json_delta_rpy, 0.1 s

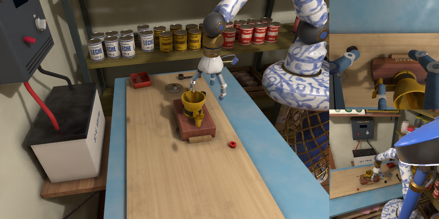R 515 100 115, 0 0 -100, 51 86 0, 106, tips 0 -63 147, 54 32 147, -53 24 147. Base. Camera 771 828 593, -9 -80 -60, -99 14 -5

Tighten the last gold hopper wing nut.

{"arm": {"position": {"x": 6.9, "y": -0.1, "z": -0.3}, "grip": 0.76, "middle": {"middle_x": -1.0, "middle_y": 0.8, "middle_z": 0.0}}}
